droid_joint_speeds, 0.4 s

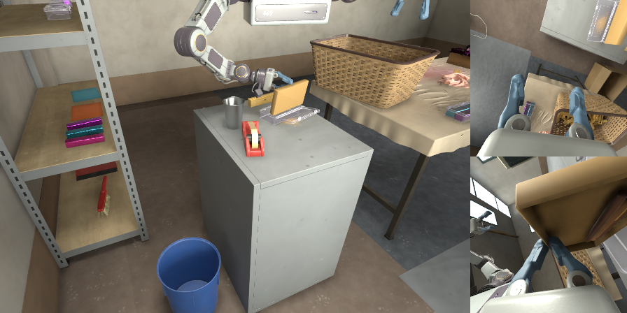R joints 55 36 27 122 -66 0 -55, 191 -21 843, 39 91 -14, -14 -9 -99, 1. L joints 155 38 43 109 73 -44 78, 355 254 1093, 4 -3 -100, -94 -35 -2, 72. Torso joints 475. Base. Camera 1170 -370 1204, -82 12 -56, 15 99 0

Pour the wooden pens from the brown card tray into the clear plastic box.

[-0.44, 0.06, 0.22, -0.37, -0.15, -0.61, -0.24, 1.00, 0.00, 0.00, 0.00, 0.00, 0.00, 0.00, 0.00, 0.00, -0.001, 0.000, 0.000, 0.000]
